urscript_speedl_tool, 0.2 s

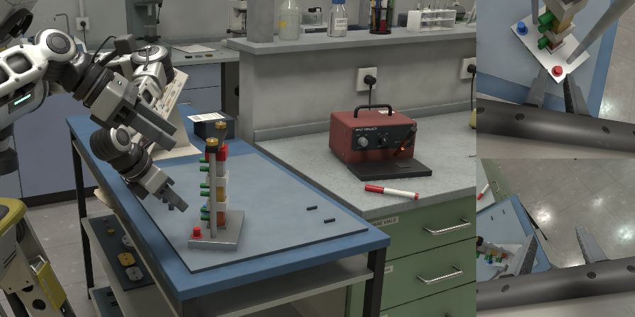R -111 264 827, 78 62 8, 10 0 -99, 58. L -127 490 1063, 56 76 33, 54 -2 -84, 25. Base. Camera 607, 0 34 94, 100 0 0

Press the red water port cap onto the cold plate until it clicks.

speedl(in_tool([0.000, 0.000, 0.000, 0.00, 0.00, 0.00]), a=5) # right
rq_move(121) # right
speedl(in_tool([0.057, -0.060, -0.129, -0.27, 0.56, 0.30]), a=5) # left
rq_move(196) # left
set_base([0.000, 0.000, 0.00])
